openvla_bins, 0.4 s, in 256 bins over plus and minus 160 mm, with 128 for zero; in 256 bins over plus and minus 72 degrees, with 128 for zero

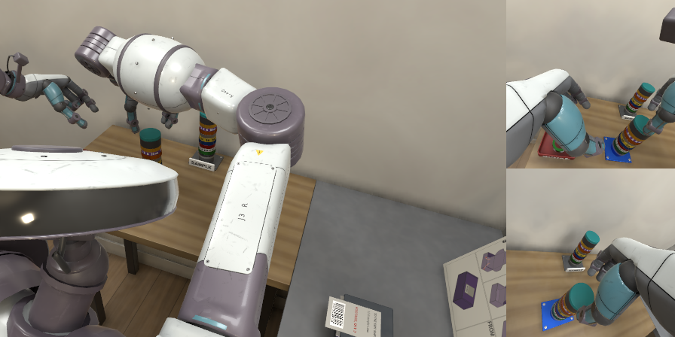R -278 -125 1034, -12 79 61, 80 -29 53, 67, tips 21 13 153, 30 100 155, 5 100 155. L -451 -148 1023, 62 64 46, 1 58 -81, 44, tips 22 -14 153, 21 -102 155, 8 -54 92. Camera 792, 12 -78 -61

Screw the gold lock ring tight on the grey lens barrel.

161 107 106 131 110 115 173 128 126 129 127 131 128 129 131 128 128 128 128 128 128 128 94 128 128 128 128 128 128 128 128 128
